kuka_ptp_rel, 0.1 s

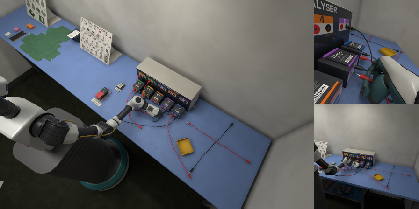R joints 23 9 56 -51 -71 118, 526 -462 28, 35 -33 -88, -20 -94 27, 0, tips 19 35 106, 19 56 108, 6 45 63, -10 43 55, -22 42 50. Torso joints 442. Base. Camera 9 -739 1207, 42 25 -87, 47 -88 -3

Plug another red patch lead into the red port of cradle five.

GRIP(0.0)
